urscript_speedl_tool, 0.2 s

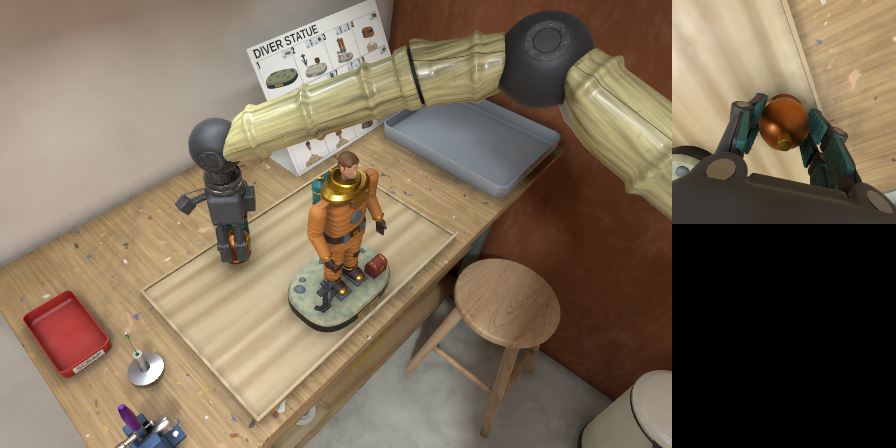R -175 683 594, 0 100 0, -11 0 99, 53. Base. Camera 725, 2 73 69, 100 -3 0

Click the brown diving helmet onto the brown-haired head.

speedl(in_tool([0.000, -0.005, -0.067, 0.01, 0.00, 0.04]), a=5)
rq_move(156)
set_base([0.000, 0.000, 0.00])
